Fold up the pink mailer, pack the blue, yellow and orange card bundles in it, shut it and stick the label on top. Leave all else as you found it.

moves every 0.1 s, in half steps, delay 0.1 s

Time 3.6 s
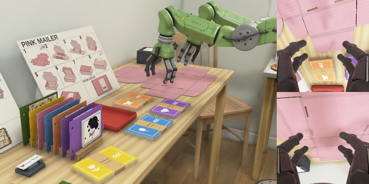C520 R561603650467594512453495412084t518447648i518546647m482546647r482454647e655562627 L525607591489599506574512433083t518553647i518454647m482454647r482546647e601555554

R418516563509502523500e456480526 L451506607497592539500
R417518562509502523500 L453508604497588544500i500499500m500499500r500501500
R416516563507504522500 L454506602495584550500
R416514563507504522500 L454506599493582556500
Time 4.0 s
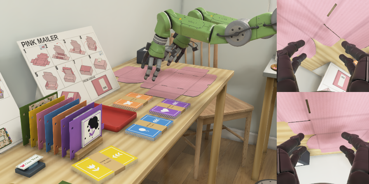C520 R543607664455588517453493412085t518450647i518551646m482551646r482449646e645558632 L514609614472595516513520403084t518550647i518450647m482450647r482551646e598553563

R423514559507502522500 L460508591492574555500
R454508536 L476502556496546538500
R485500511 L492498519500518517500
L501496498
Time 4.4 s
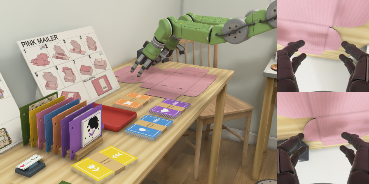C520 R527610675445581520452490413085t518450647i518551646m482551646r482449646e635552638 L505610633453583530459510409084t518550646i518450647m482450647r482551647e598552569

R504494498
hold
hold
hold
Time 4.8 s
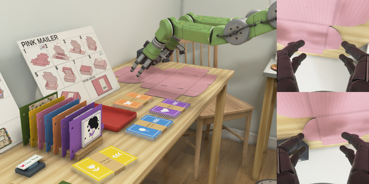C520 R527609675445581521453490413085t518450647i518551646m482551646r482449646e635552638 L505610632452582531459510410084t518550646i518450647m482450647r482551647e598553568

L502498497
hold
hold
hold
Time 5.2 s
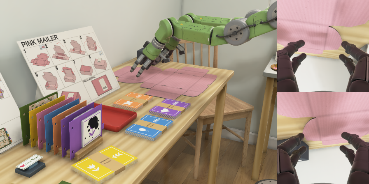C520 R527610675445581521452490413085t518450647i518551646m482551646r482449646e635552638 L505610632452582531459510410084t518550646i518450647m482450647r482551647e598553568

hold
R504528498502500501500 L506526499
R508554496 L508552498
R511550495 L509550497
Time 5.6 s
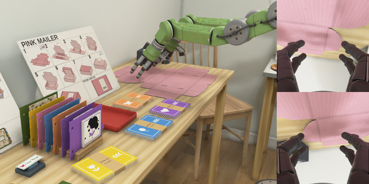C520 R527614675444580521453490413085t518450647i518551646m482551646r482449646e635552638 L505614632452582531459510409084t518550646i518450647m482450647r482551647e598553568

R509526497 L508526498
R515510493 L515508493
R526504486 L526504486
R543504476498502496500 L545504477498500496500
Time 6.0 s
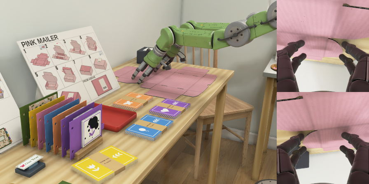C520 R528618675444580522453491412085t518450647i518551646m482551646r482449646e636555638 L506618632452582531459510410084t518550646i518450647m482450647r482551647e599555568

R557504469494502491500 L557504469497500491500
R564504466492500490500 L565502465498500489500
R567504466492500490500 L566502463497500491500
R567504466492500490500 L567504466497500491500
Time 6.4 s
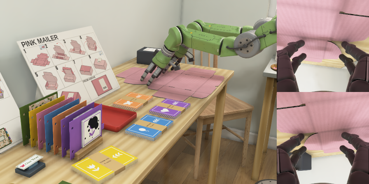C520 R540619669448583520452490413085t518450646i518551646m482551646r482449646e645562634 L518618625456585529459510409084t518550646i518450647m482450647r482551647e607564562

R564504466492500490500 L566504467498500489500
R564504466491500489500t501499500 L567504466496500488500
R564504466491500489500 L565504465495500489500t501501501
R567506466492500490500 L565504465497500491500
